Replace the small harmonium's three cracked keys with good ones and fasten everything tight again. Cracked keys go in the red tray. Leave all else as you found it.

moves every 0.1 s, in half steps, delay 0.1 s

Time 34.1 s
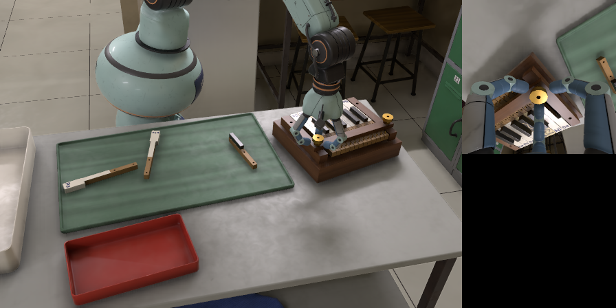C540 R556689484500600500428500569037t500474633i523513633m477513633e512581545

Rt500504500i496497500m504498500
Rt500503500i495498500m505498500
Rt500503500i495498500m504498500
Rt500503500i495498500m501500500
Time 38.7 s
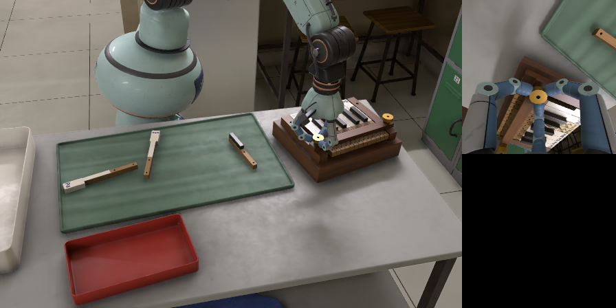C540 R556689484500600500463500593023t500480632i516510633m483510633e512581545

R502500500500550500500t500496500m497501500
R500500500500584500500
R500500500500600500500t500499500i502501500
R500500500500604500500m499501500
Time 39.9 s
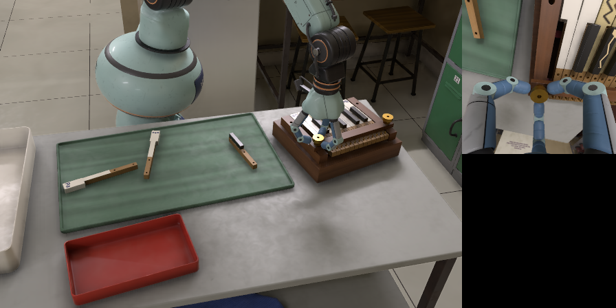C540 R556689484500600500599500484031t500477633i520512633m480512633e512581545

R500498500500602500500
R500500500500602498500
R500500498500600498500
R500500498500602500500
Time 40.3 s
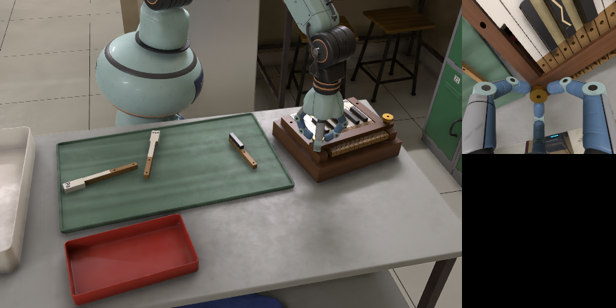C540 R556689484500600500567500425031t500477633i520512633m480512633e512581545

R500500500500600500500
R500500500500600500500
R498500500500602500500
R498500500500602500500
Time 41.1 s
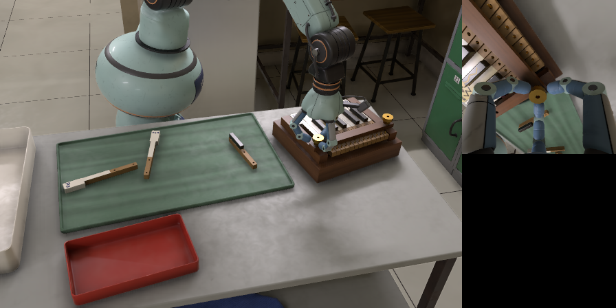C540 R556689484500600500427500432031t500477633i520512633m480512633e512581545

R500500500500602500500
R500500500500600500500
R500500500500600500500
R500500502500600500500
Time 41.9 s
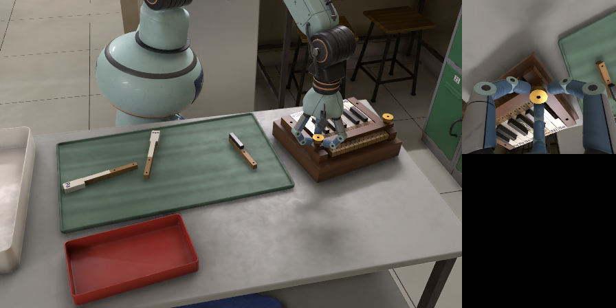C540 R556689484500600500428500569031t500477633i520512633m480512633e512581545

hold
hold
R500500500500498500500t500505500i496497500m505497500
R500500500500496500500
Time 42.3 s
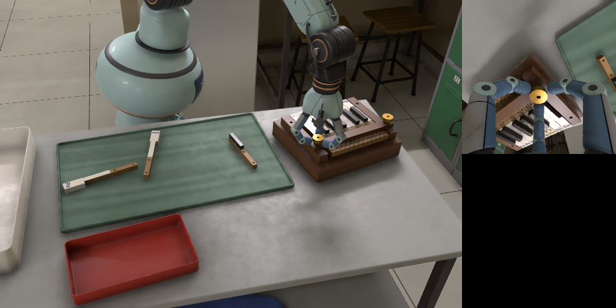C540 R556689484500600500429500570030t500477633i520512633m480512633e512581545

R500500500500492500500t500505500i496498500
R500500500500482500500t500499499i495498500m501500499
R500500500500450500500t500501499i498499499m503498498
R498500500500416500500t500503497i496497496m506497496
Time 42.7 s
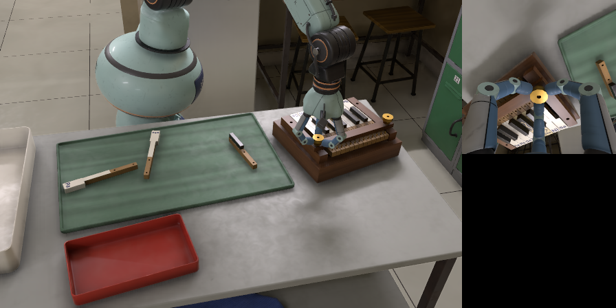C540 R556689484500600500416500555024t500479633i516509633m482510633e512581545

R500500500500402500500i496497496
R500500500500398500500t500504497m507497496
R500500500500398500500t500504498
R500498498500396500500m506497497
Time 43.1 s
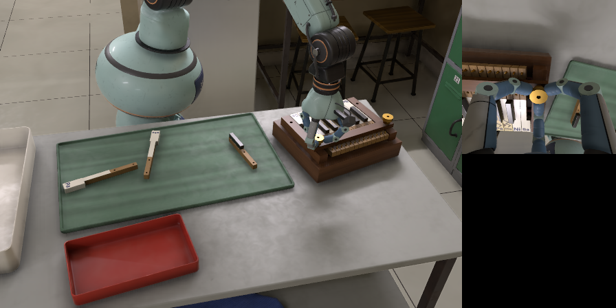C540 R556689484500600500402500481022t500480632i516509632m484509632e512581545

R500498498500398500500i495498497
R500500498500396500500
R500500498500398500500
R500498498500398500500
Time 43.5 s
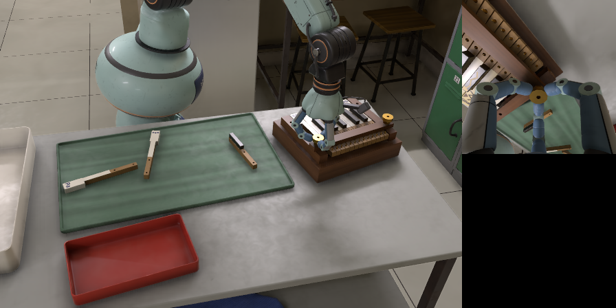C540 R556689484500600500443500418022t500480632i516509632m483509633e512581545

R500498500500398500500
R500500500500396500500
R500500498500398500500
R500498498500398500500
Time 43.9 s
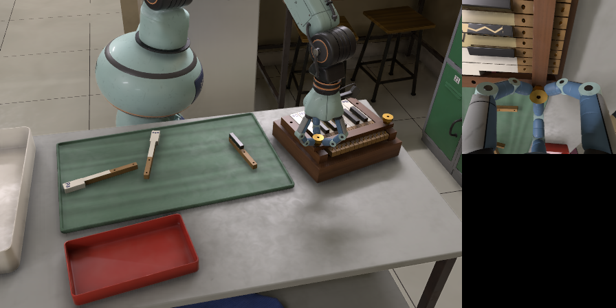C540 R556689484500600500517500402022t500480632i516509632m484509633e512581545

R500498498500398500500
R500500500500398500500
R500500500500400500500i496497497
R500498500500398500500
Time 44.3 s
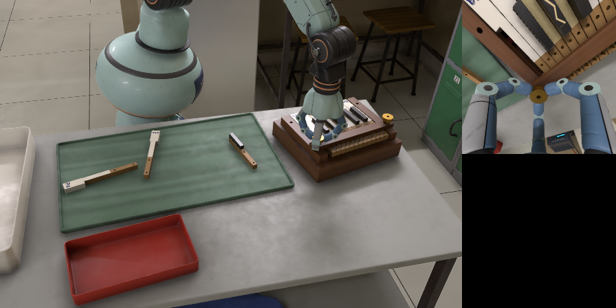C540 R556689484500600500582500442022t500480632i516509632m484509633e512581545

R500498500500398500500
R500500500500398500500
R500500500500398500500
R500498500500398500500
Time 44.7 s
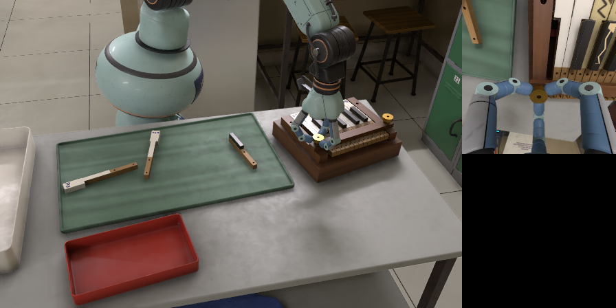C540 R556689484500600500599500516022t500480632i517509632m484509633e512581545

R500498500500398500500
R500500500500398500500
R500500500500396500500
R500498500500400500500
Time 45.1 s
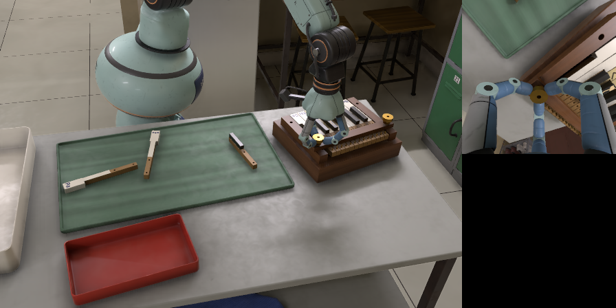C540 R556689484500600500558500581022t500480632i517509632m484509633e512581545

R500498500500400500500
R498500500500398500500
R498500500498398500500
R498498500498404500500
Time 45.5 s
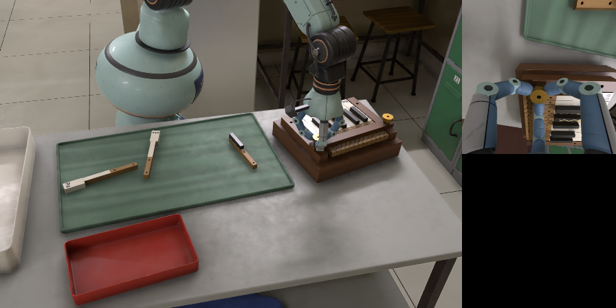C540 R556689484500600500494500600022t500480632i516509632m484509633e512581545

R500498500500442500500
R500500500500478500500
hold
hold
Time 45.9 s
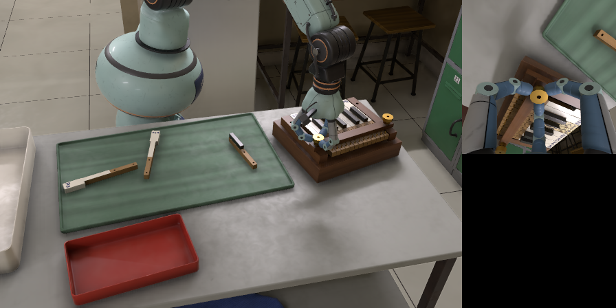C540 R556689484500600500459500591022t500480632i516509632m484509633e512581545

Rt500502499i496497498m504497497
R500500500500504500500t500501499i499499499m501499499
R500500500500508500500t500499500i501501500m499501500
R500500500500518500500t500497500i503502500m497502500
R500500500502550500500t500497500
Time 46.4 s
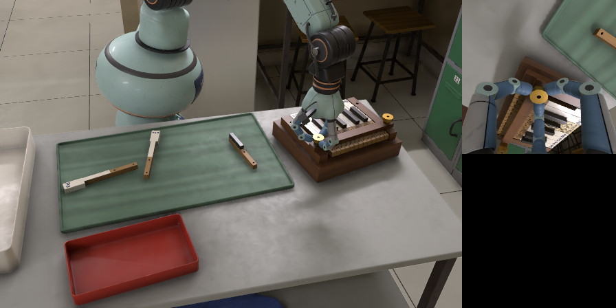C540 R556689484500600500462500592024t500479632i517509632m483510633e512581545

R500500500502584500500
R500500500500600500500m498501500
R500500500500602500500i501501500
R500500500500602500500
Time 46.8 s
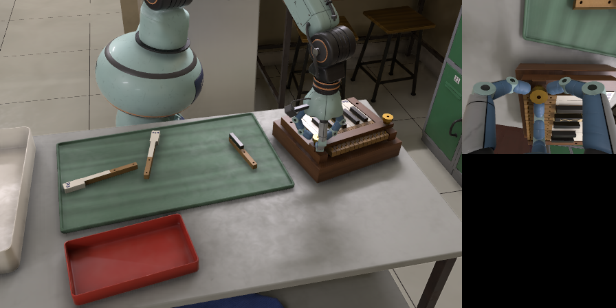C540 R556689484500600500525500597030t500477632i520510632m480511633e512581545

R500500498500604500500
R502500500500602500500
R500500500500602500500
R500500500500602500500
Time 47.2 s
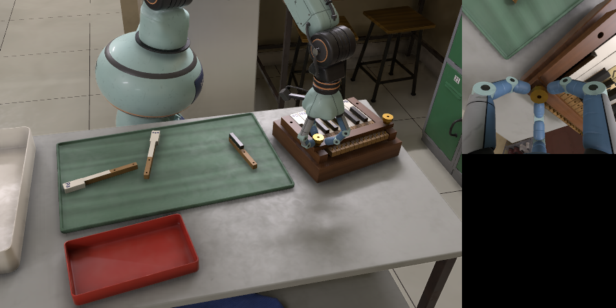C540 R556689484500600500581500559031t500476632i520511632m480512633e512581545

R500500498500602500500
R500500498502604500500
R500500500502602500500
R500500500500600500500
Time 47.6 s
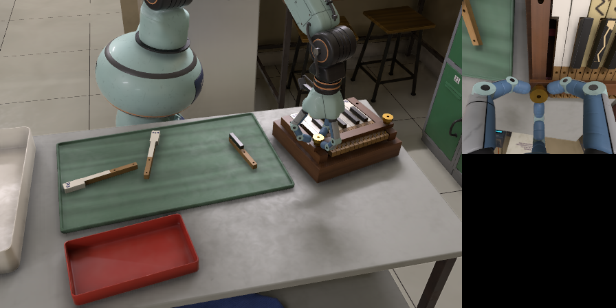C540 R556689484500600500597500476031t500476632i520511632m480512633e512581545

R500500500500602500500
R500500500500602500500
R500500500500602500500
R500500500500602500500
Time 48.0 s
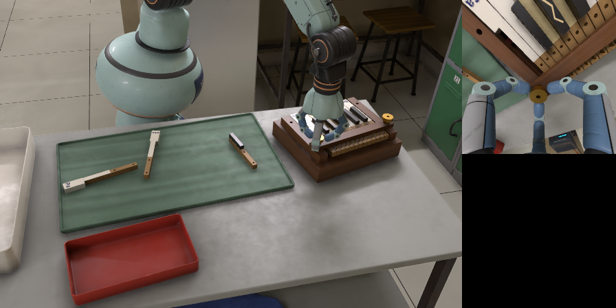C540 R556689484500600500552500414031t500476632i520511632m480512633e512581545

R498498500500602500500
R498500500500602500500
R500500500498602500500
R500500500500602500500
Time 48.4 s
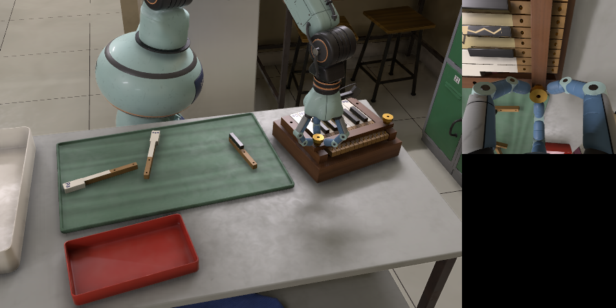C540 R556689484500600500477500403031t500476632i520511632m480512633e512581545

R500500500500602500500
R500500500500600500500
R500500500500602500500
R500500500500602500500
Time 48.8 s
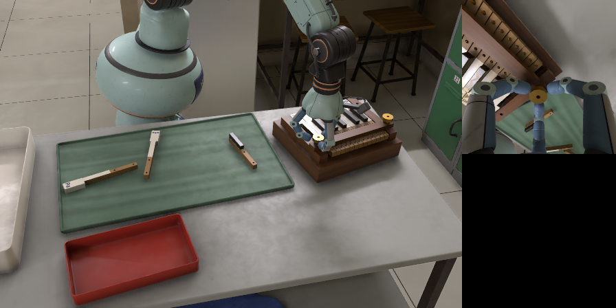C540 R556689484500600500420500439031t500476632i520511632m480512633e512581545

R500500502500602500500
R500500502500602500500
R500500500500602500500
R500500500500602500500
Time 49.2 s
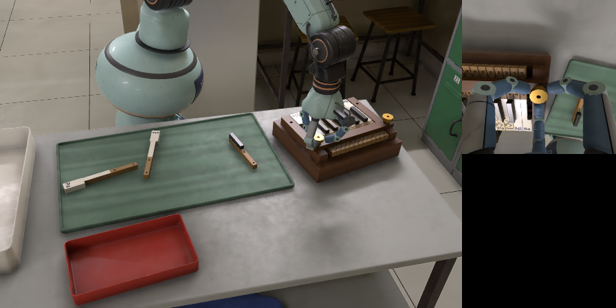C540 R556689484500600500402500522031t500476632i520511632m480512633e512581545

R500500500500596500500
R500500500500560500500
hold
hold
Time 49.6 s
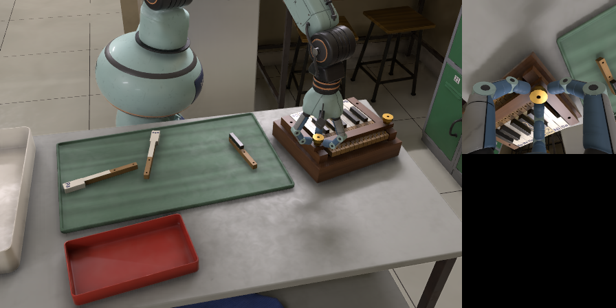C540 R556689484500600500428500570031t500476632i520511632m480512633e512581545

hold
Rt500505501i496498501m504497500
R500500500500498500500t500505501
R500500500500492500500t500505500i496498500m505497500
R500500500500482500500t500499500i495498500m501500500
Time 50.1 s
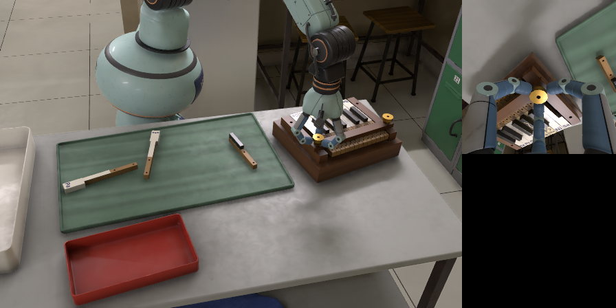C540 R556689484500600500428500569024t500480633i518510633m482510633e512581545

R500500500500450500500t500501498i498499498m502499498
R500500500500416500500t500503497i495497496m505497496
R500500500500402500500t500504497m506497496
R500500500498398500500i495497497
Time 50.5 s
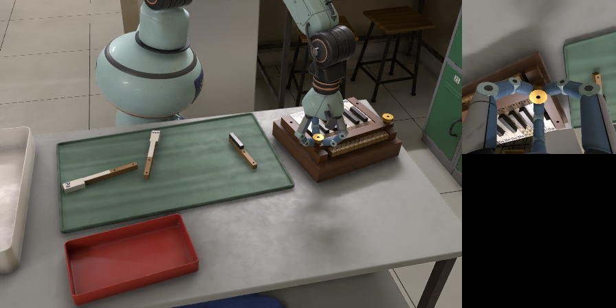C540 R555689484500600500405500530022t500480632i516510632m483509632e512581545

R500498500498398500500
R500498500500398500500t500503499
R500498500500398500500
R500498500500398500500i496496497
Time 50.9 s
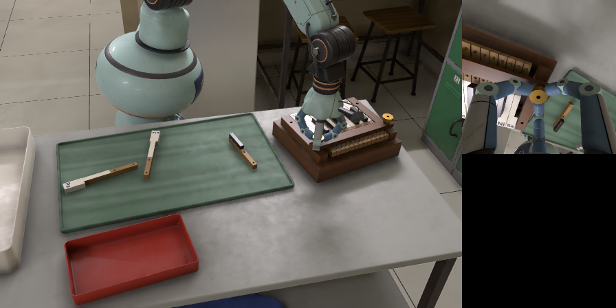C540 R556689484500600500407500463022t500481632i516510632m484509632e512581545

R500498500500398500500
R500498500500398500500
R500498500500400500500
R500498500500398500500
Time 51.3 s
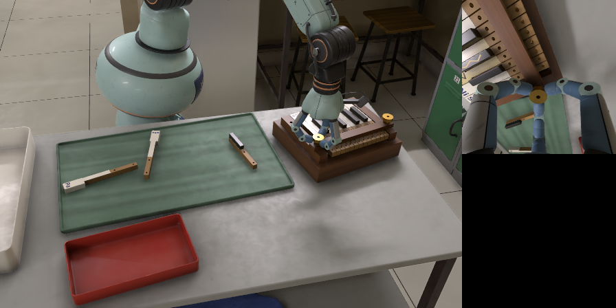C540 R556689484500600500469500405022t500480632i517509632m484509632e512581545

R500498500500398500500
R500498500500398500500
R500498500500398500500
R500498500500396500500i495497497m504497498
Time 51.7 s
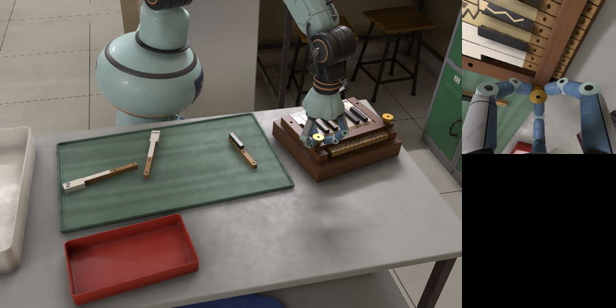C540 R556689484500600500535500406022t500480632i517509632m484509632e512581545

R500498500500398500500
R500500500500398500500
R500500500500398500500
R500498500500398500500
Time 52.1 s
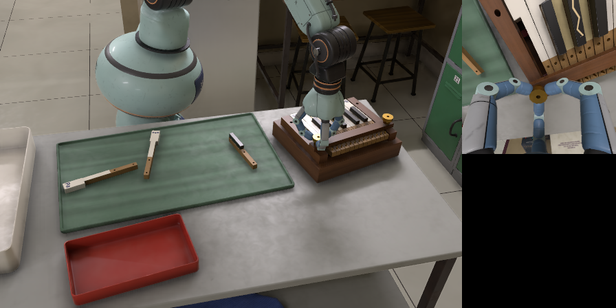C540 R556689484500600500595500468022t500480632i517509632m484509632e512581545

R498498500500400500500
R498500500500400500500
R500500500500398500500
R500498500500400500500
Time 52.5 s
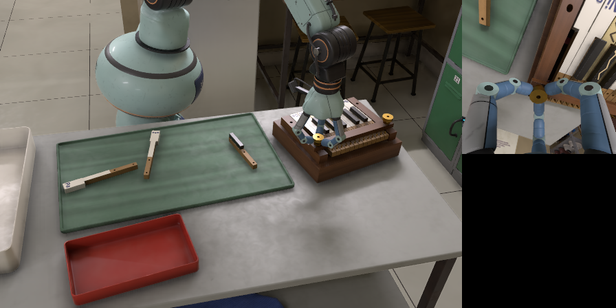C540 R556689484500600500594500535022t500480632i517509632m484509632e512581545

R498498500500398500500
R498500498500398500500m504496497
R500500498500400500500
R500498500500400500500
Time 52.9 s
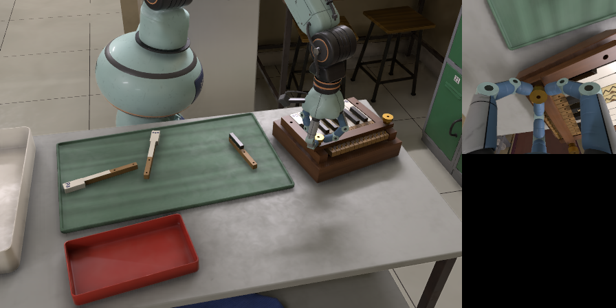C540 R556689484500600500542500591022t500481632i516509632m484509632e512581545

R500498500500398500500
R500500498500404500500
R500500498500442500500
hold
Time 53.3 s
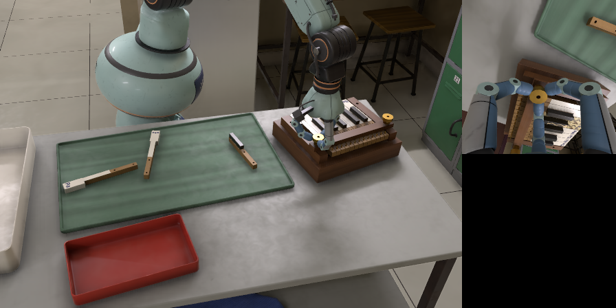C540 R556689484499600500469500595022t500481632i516509632m483509632e512581545

hold
hold
R500498500t500502499i498498498m502498498
R500498500500504500500t500501500i499500500m501500500
R500500500500508500500t500498500i502501500m498501500
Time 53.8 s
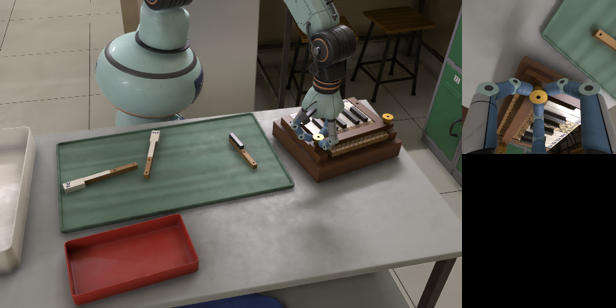C540 R556689484499600500461500592022t500480633i517509632m483509632e512581545

R500500500500518500500t500496500i503502500m497502500
R500500500500550500500
R500500500500584500500
R500500500500598500500
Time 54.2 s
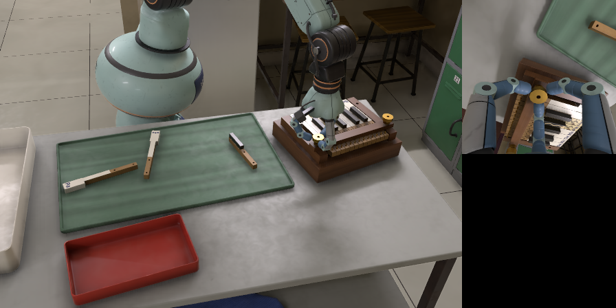C540 R556689484500600500479500598028t500477633i519511633m481511633e512581545

R500500500500602500500i501500500
R502500500500602500500
R502500500500602500500
R500500500500600500500
